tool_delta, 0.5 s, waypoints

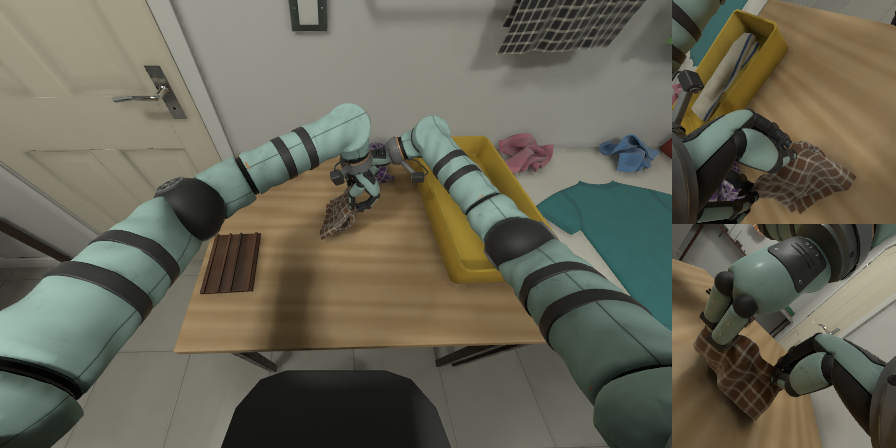R 45 447 464, -39 92 1, -92 -39 3, 0, tips 15 36 103, 19 48 105, 5 46 104. L 43 447 379, -39 92 1, -92 -39 2, 0, tips 14 -36 103, 18 -48 105, 4 -46 104. Base. Head 0 46. Camera 550, 0 81 59, 100 0 0

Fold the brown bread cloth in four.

R499455511496500500500t502528484i498479489m499491495 L500456511497500500500t503474485i499520490m500509495 B500500500
